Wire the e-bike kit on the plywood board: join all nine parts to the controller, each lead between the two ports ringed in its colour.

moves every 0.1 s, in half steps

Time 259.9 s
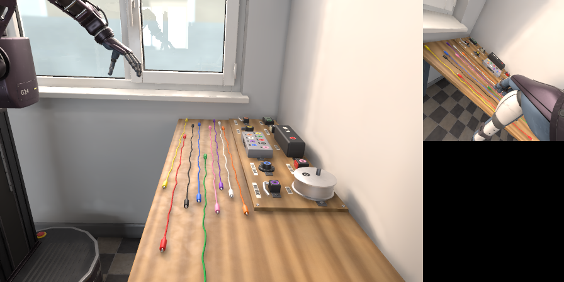C520 R426530495500600500600500504081t513490603i518589604m503590605r489590602l476588586e384466431

R499500502
Rm500499500
Ri498500500m500484499r500491501l500498501
Ri496500500m500463488r500464495l502480506
Ri496500500m501452468r502446473l505455497
Ri497500500m502463463r502455456l506448474
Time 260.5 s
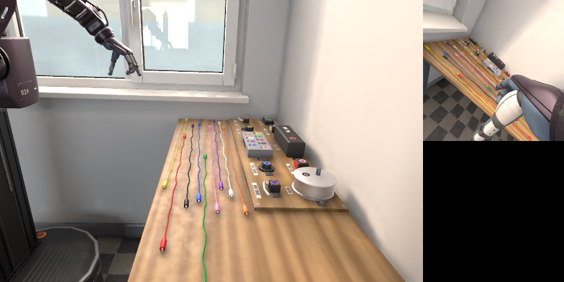C520 R426530495500600500600500504065t513490603i514589604m504545585r490544589l479555590e384466431

Rm502483472l504466460
Rr501496480l502488467
Rm500499494l500499487
Rm500500496r500501496l500500496
Rr500501496l500501498 B500500502
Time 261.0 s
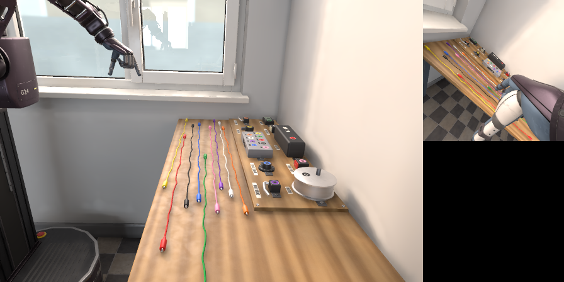C520 R426530495500600500600500504061t513489603i513589604m505537563r492533558l482532552e384466431

Rl500501498 B500499507
Rr500500499 B501497515
B502496524
B502495532
R499500502 B502493539
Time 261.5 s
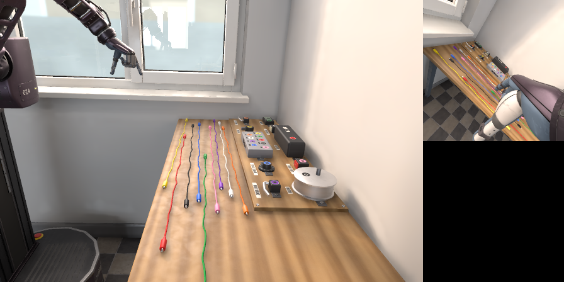C520 R426531502500600500599500512061t513489603i513589604m505537563r492534556l482533550e388466435

B503492546
B504491553
B504490559
B504489564
B504489570
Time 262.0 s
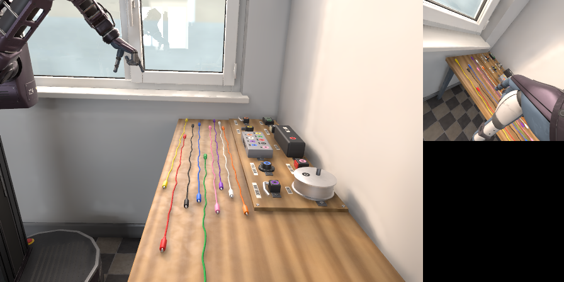C520 R423530520500600500595500532061t513489603i513589604m505537563r492534556l482533550e399466445

B505488575
B505487578
B506486582
B506486584
B506486586
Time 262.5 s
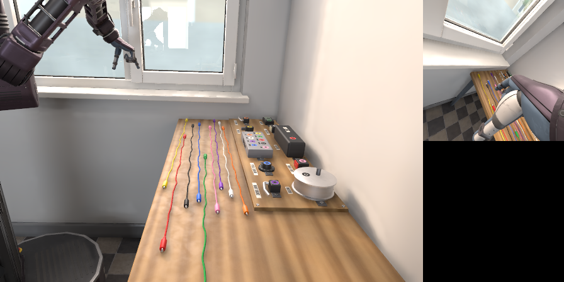C520 R413530543500600500582500558061t513489603i513589604m505537563r492534556l482533550e411466465

B506485588
B506485589
B506485588
B506486588
B506486585
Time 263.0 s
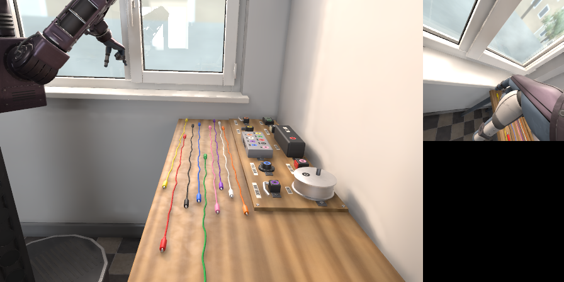C520 R395530564500600500560500580061t513489603i513589604m505537563r492534556l482533550e417466489

B506486583
B506486581
B505487576
B505488572
B504489566
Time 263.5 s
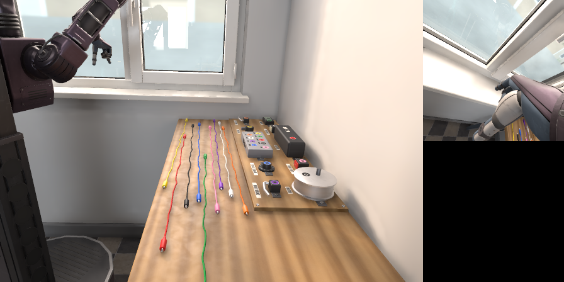C520 R375530578500600500535500594061t513489603i513589604m505537563r492534556l482533550e417466512

B504490560
B503491555
B503492548
B503493542
B502494534
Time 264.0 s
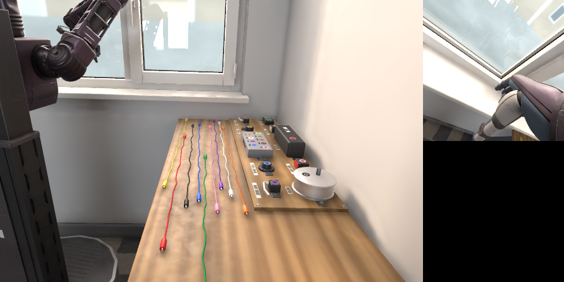C520 R361530582500600500519500598061t513489603i513589604m505537563r492534556l482533550e412466526

B502496527
B501497518
B501498510
hold
hold
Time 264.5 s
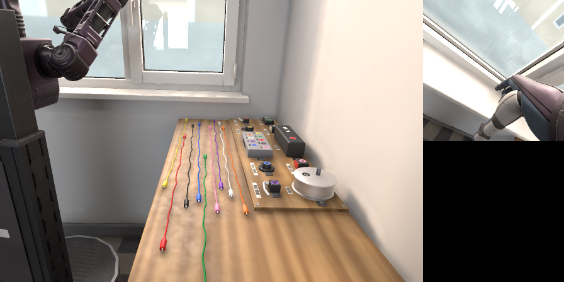C520 R356530584500600500513500599061t513489603i513589604m505537563r492534556l482533550e411466531

hold
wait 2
R497500501499500502500
R495502503498500508500e514514509
R494506506498500514500e525526514
R494508513495502522500e536538520
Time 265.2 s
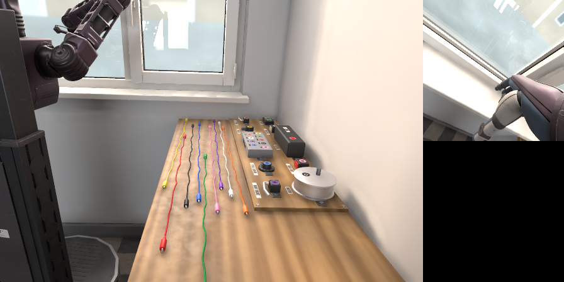C520 R355531584496600499513502599061t513489603i513589604m505537563r492534556l482533550e413468532

R497510518495504528500e545550523
R503510524494506534500e555564524
R512512529494508538500e564578522
R525516535493514542500e572590516
R542520540495520544500e577602507
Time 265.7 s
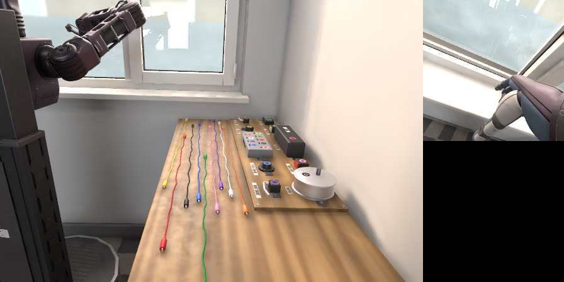C520 R356533591468594495517511598061t513489603i513589604m505537563r492534556l482533550e426484537

R562526544495526544500e579612495
R586536548495534544500e579618481
R609546547493540542500e578618464
R636558540494546540500e576618446
R662570530494552534500e571608428
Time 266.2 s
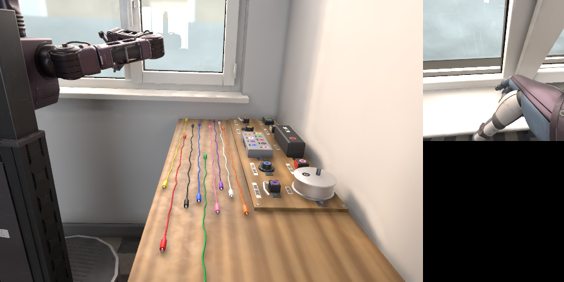C520 R374541601438579503535525590061t513489603i513589604m505537563r492534556l482533550e445512532

R682582513494558525500
R699586493493560515500
R713588468494562506500e548566385
R718582445492562500500e540562380
R719574424490560491500e530538384
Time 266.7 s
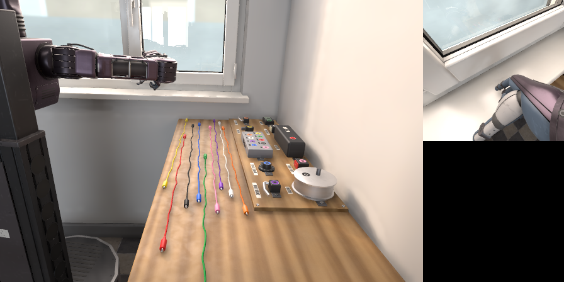C520 R421560602434569531568537563061t513489603i513589604m505537563r492534556l482533550e459530507

R711556409488556484500e523500386
R703550394486552479500i496506498e516484396
R692542390482548476500i491512496e508470408
R672530392479542474500i486515495
R642486406486534472500i495503499
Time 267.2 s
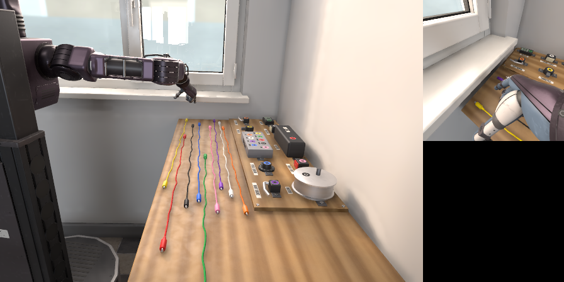C520 R476571577467581549594525523061t513490603i514590603m505537563r492534556l482533550e462525482

R610464415488528471500i499499500
R592460426489522474500i501498501
R575460442491516476500e493456475
R557464457492512479500e494450486
R541468471493508483500e494458492
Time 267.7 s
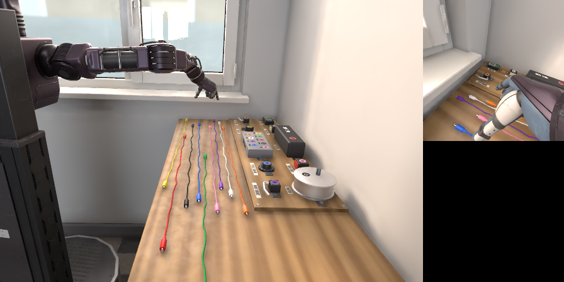C520 R499563560493589545600505504061t513489603i513590604m505537563r492534556l482533550e461514474

R524476482495506488500e496474499
R511486491e499492497
hold
hold
hold
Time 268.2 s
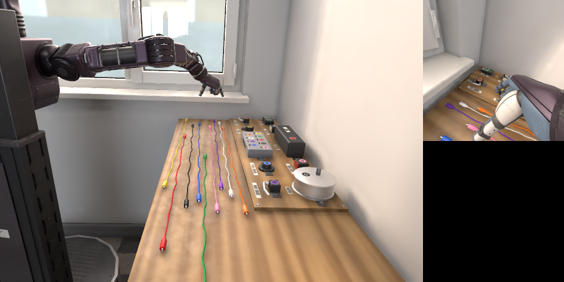C520 R503560558499590544600500502061t513489603i513589604m505537563r492534556l482533550e461511473

hold
hold
R495500503
hold
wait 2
R496514499t500504501i500495501
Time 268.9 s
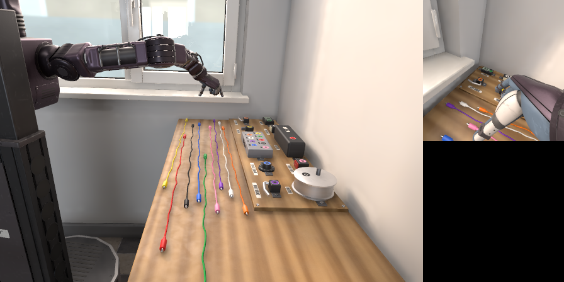C520 R502560558499590544600500502061t513489603i513589604m505537563r492534556l482533550e461511473

R498532499t500510499i500489498
R498562499t500511497i500489496
R499586502t500512490i500486486
R498604499t500512488i500489489
R498608499t500511490i500490492
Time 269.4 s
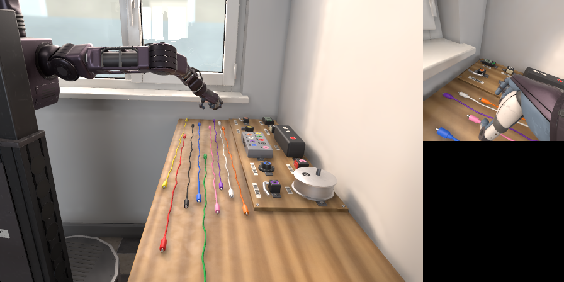C520 R502578558499590544600500502032t513508594i513569593m505537563r492534556l482533550e462516476

R498594499t501511494i501490498
R497576501501500498500t501509498i502488500
R496550499i501495500
R498530499t501508500i501495500
R498512499t500504498i501494497m500500499r500500499l501500499
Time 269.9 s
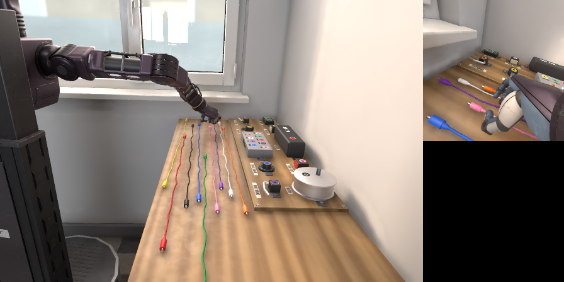C520 R502593558499590544600500502014t514520591i515558592m505537563r492534556l482533550e462524479

R498506499t500499500i500498500m500500499r500500499
Rt500501500m499500500r500501500
Rt500502500i500498500m500500501r500500501
Rt501513495i502487494m500500498r500500499l500500499
Rt500502500i500501500m501500500r500499500l500500501
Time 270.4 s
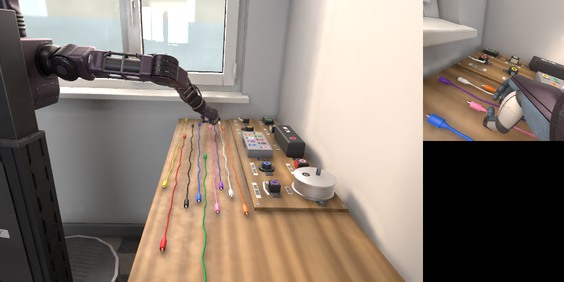C520 R502593558499590544600500502003t515527588i516549589m505537561r492534555l482533549e462525479

Rt500499501
Rm500500501r500500501l500500501
Ri499503501
hold
hold
R499504510
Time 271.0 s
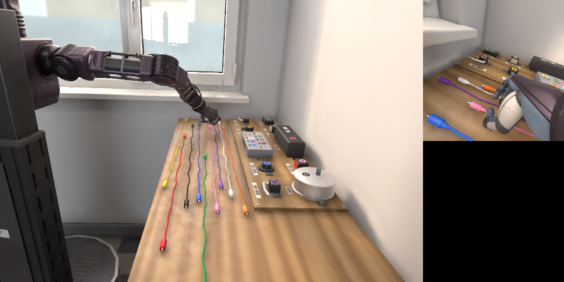C520 R502593558499590544600500502010t514523590i514556592m505537562r492533556l482533550e462525479

R500512521500498500500
R500524534
R501530538500498500500
R500530534500498500500
R502528521
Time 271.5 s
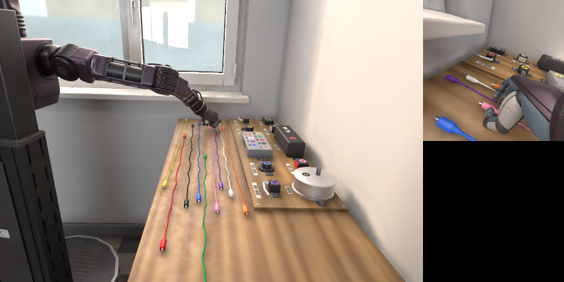C520 R503600565498590544600500504011t514523590i514556592m505537562r492533556l482533550e462534484

R505522512
R509516505
R508510502
R506506500
hold
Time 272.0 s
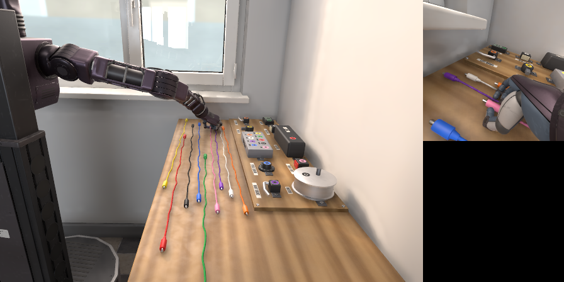C520 R505603567498590544600500504011t514523591i514556591m505537562r492533556l482533550e461538487

R503502499
R500500500
hold
hold
hold
Rt500501500i500499500
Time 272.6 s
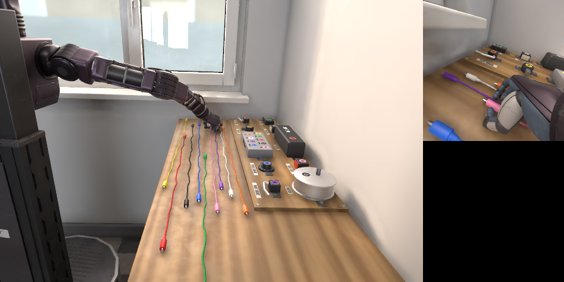C520 R505603567498590544600500504011t514523590i514556592m505537562r492533556l482533550e461539487

R498498499t500505500i501495500
hold
Rt500503500i501495500
R498498499t500498500i500495500
Ri500495500
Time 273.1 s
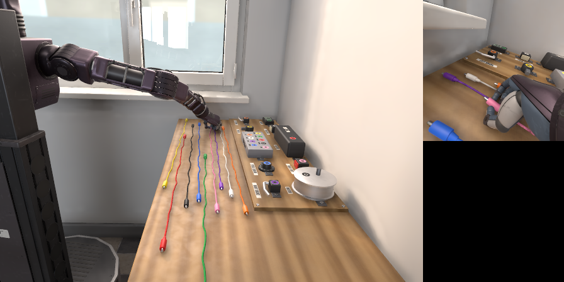C520 R505603567498590544600500504006t515525591i515550592m505537562r492533556l482533550e461538487

Ri501495500
Ri501494500
Ri501494499
Ri501494499
Rt501512495i502489492m500500499r500500499l500500499
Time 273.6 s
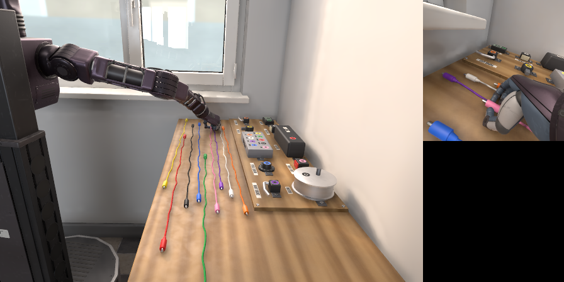C520 R505603566498590544600500504005t515523591i516545593m505537562r492533556l482533550e461538487

Rt503523487i505480483m500500497r500500497l500500498
R497498501t504530479i506475474
R498492499m500500497l501500498
R498484499t504528482m500500497r500500498l501501498
R501468496499498497500t504527482i507474474r500500498
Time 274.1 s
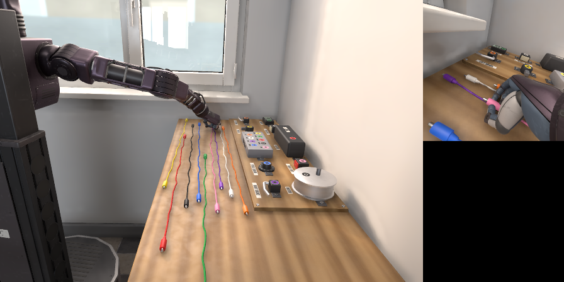C520 R505601566498590544600500504001t515528589i516546593m505537557r492533552l483533547e461538487

R503456490495498496500t504527481m500500497r500500498l500500498
R513448473486494491500r500500498l500500498
R524450449473488485500
R540454420457482478500m500500498r500500498l500500498
R551460397444478472500
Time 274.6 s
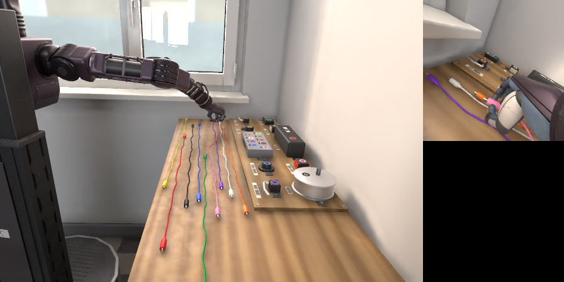C520 R512590555506597524599490514000t514529589i515547593m505537554r492533550l482533545e462528482

R557464384437476468500
R561466379434474465500m500501499r500501499l500501499
R561468379434472465500
R560470376434472465500
R560470376434474465500
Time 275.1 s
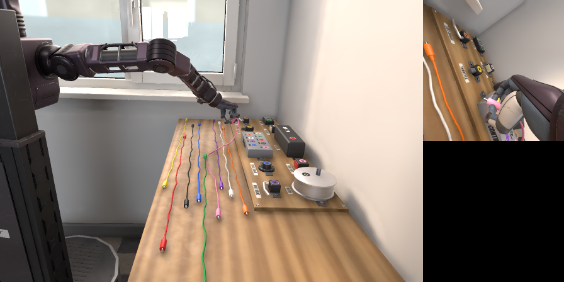C520 R526583527532593480588478541001t514529589i515547593m505538553r492534548l482534544e461514474

R560472376434474465500r499501499l500501499
R560472376434474465500
R560474376435474467500
R558478382437476468500
R559484393442478469500r500501499
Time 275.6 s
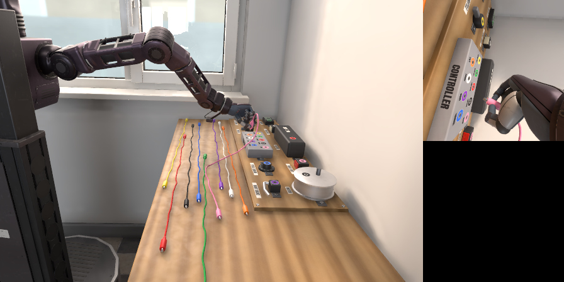C520 R544576493565554447569488571001t514529589i515547593m505538553r491535547l482535543e460506472

R556496415455484476500
R550510440469488484500
R539522470484494491500
R527524487
R513518498
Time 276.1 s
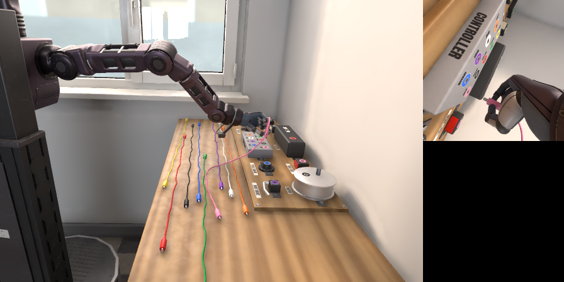C520 R555579482574537443562495578001t514529589i515547593m505538553r491536547l482535543e461515473

R504510501
R497504501
hold
hold
R497500501
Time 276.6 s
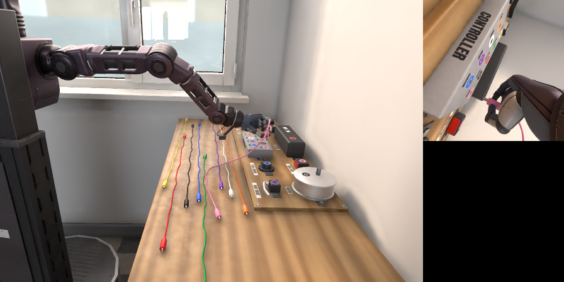C520 R555580482574537443563495578001t514529589i515547593m505538553r491536547l482535543e462517473

hold
hold
hold
R499508502497500501500
R499518502495500503500
R499526502495500503500
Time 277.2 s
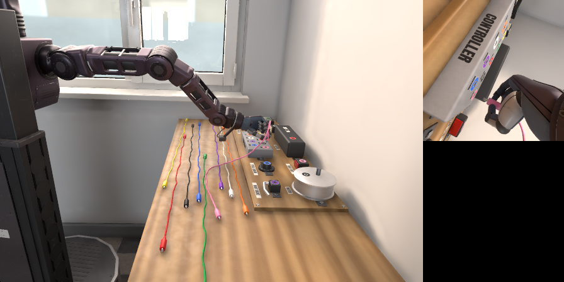C520 R555582482573536443563497578001t514529589i515547593m505538553r491536547l482535543e462519474

R497526501497500503500
R497524501
R498518499
R498510499
R497506501
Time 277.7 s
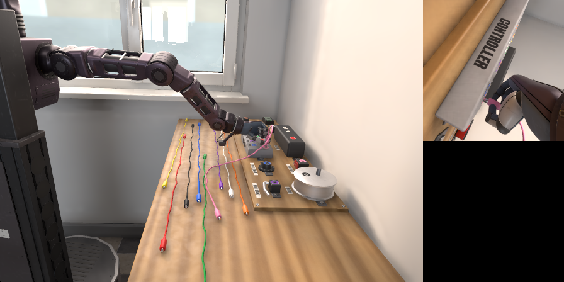C520 R555587482573537442563498578001t513529589i515547593m505538553r491536547l482535543e462523475

R497504501
R497506501
hold
hold
hold
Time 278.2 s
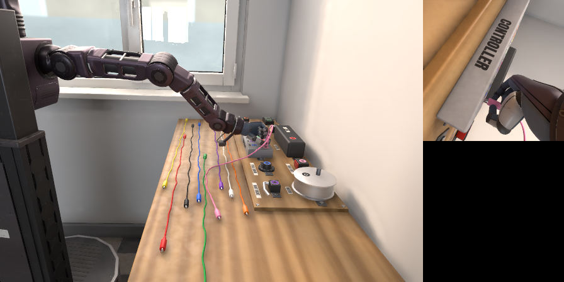C520 R555587482573537442563498578001t513529589i515547593m505538553r491536547l482535543e462524475

R496504499503500497500
R496504499507500492500
R494508498510500488500
R494510498512500489500
R494514498
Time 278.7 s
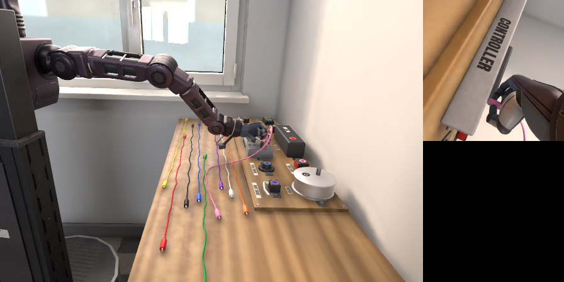C520 R555587482575535444562489577000t512530589i515548593m505538553r491536547l482535543e462525475

R496518499
R496520499502500501500t507524482i508472473
R494522500
R494522500500498500500
R495520503t508523484
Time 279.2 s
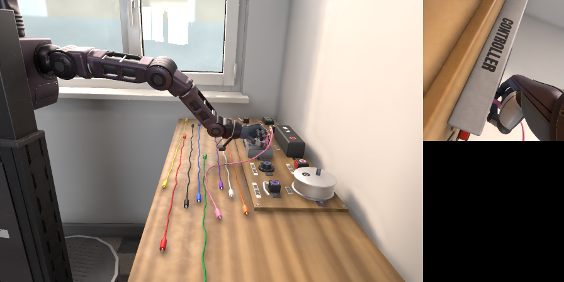C520 R555588481576535445562486577000t512531588i515549592m505538553r491536547l482535543e462527475

R497514503496498505500
R499506504491500508500t506523483i508470474
R497504503
R497502503
R497502503499500502500
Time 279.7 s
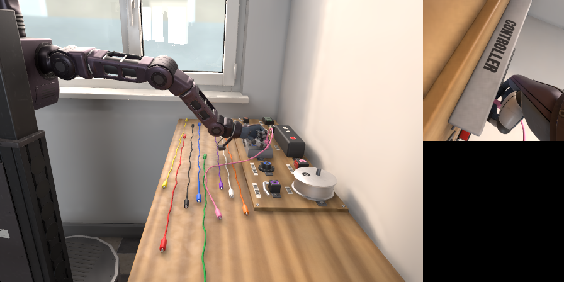C520 R555589481575535444562491578000t513531588i515549592m505538553r491536547l482535543e462526475

hold
hold
R497500501t505519488i506476482
R497498501t502507497i502490496
Rt500499500i500501500
R496500501t500497500i500503500
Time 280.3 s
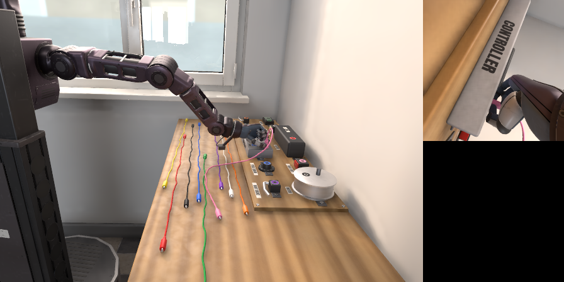C520 R555589482575536444562491578001t513530589i515549593m505538553r491536547l482535543e462526475

R492500504t500495500i499505499
R489500507t501492502i499507499m500499504r500499503l500499503
R479492512t501495501i499506498m500499506
R467484517i499502499m500499506r500498506l501498505
R452478525504502501500i500499500m500500505r500499503l500499502
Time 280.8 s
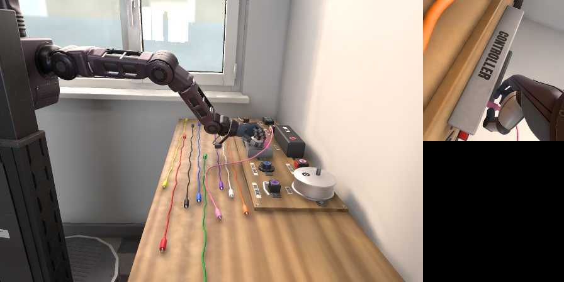C520 R550588484575536444562491578012t514523590i514557591m505537559r492534551l482534546e462522475

R441474536511504505500t501500500m500500504l501498503
R429474553523510513500t501500501r500500502
R422478570536514520500l501499502
R415488591549520526500
R413494605558522531500r500500502
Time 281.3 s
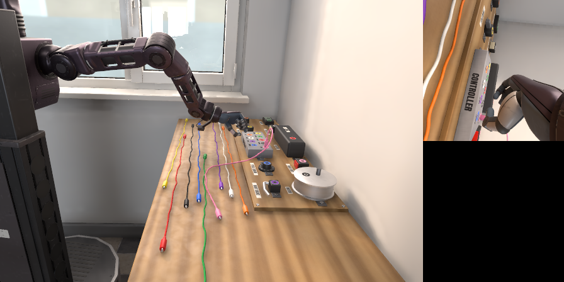C520 R532584500562560450572481567011t515522591i514556592m505537562r492534554l482532549e461510472

R413498609561524534500l500501501
R413500609563524534500
R413500609563524534500
R414500607563524534500
R412502607563524534500
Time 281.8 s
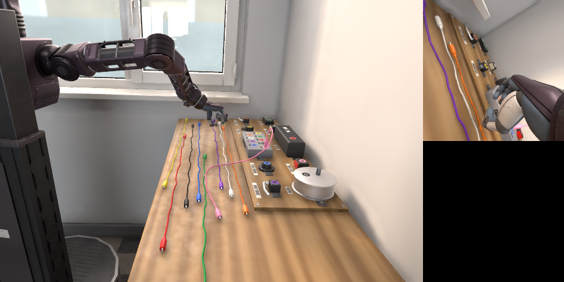C520 R511585527532593481589477538011t515523591i514556592m505537562r492534555l482533550e461510471

R413502605563524532500
R412504609565524535500
R412506607563524534500
R416510602559524533500
R424514589554522527500
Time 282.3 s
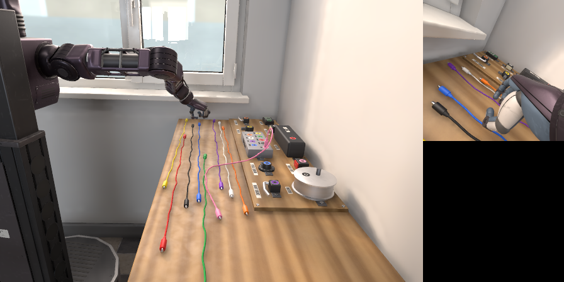C520 R489587553506596526599491510011t515523591i514556592m505537562r492534555l482533550e462519476

R440522571543516522500
R457528551531512516500
R477528526516506509500
R491522510
R497514501502500501500
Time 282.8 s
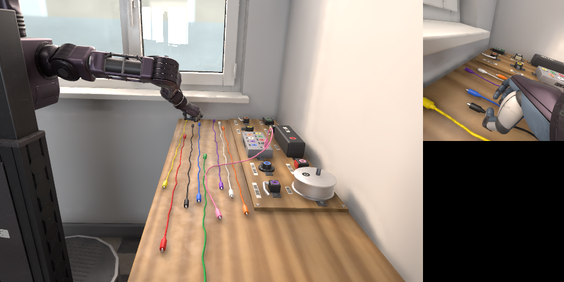C520 R482592563499590544600500502011t515523591i514556592m505537562r492534555l482533550e462527481

hold
R498502499
hold
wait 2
R498506508
R497514518500498500500
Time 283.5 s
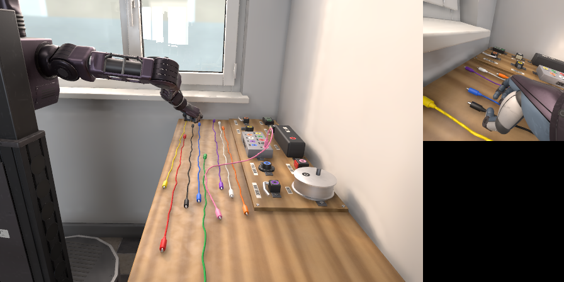C520 R482593563499590544600500502011t515523591i514556592m505537562r492534555l482533550e462528481

R495524530
R494530538500496500500
R494530534
R495528524
R495524511
